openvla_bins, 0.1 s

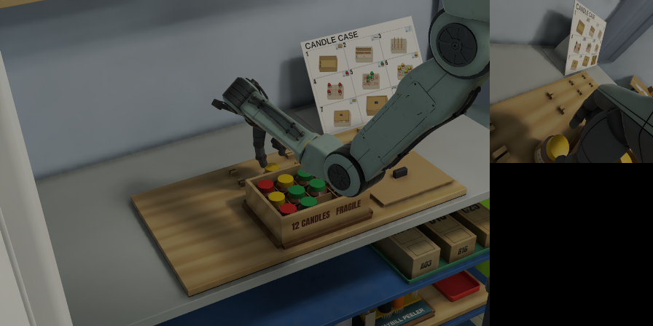R 72 -20 1730, 5 84 54, 69 -42 59, 32, tips 20 21 149, 20 92 150, 8 52 89, -13 48 80. Base. Camera 1860, -5 -84 -54

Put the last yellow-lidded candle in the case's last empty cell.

128 131 129 128 128 128 66 128 129 128 128 127 128 128 128 128 128 128 128 128 128 128
